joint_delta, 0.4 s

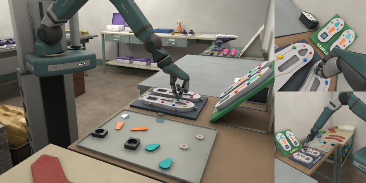R joints -31 41 100 2 0, 579 331 55, 0 0 -100, 86 51 0, 0, tips 15 38 125, 16 52 126, 6 44 74. Torso joints 624. Camera 1171 -352 388, -74 58 -34, 62 79 0

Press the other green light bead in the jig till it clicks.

R501517488509499500t500506498i501495498m500500497
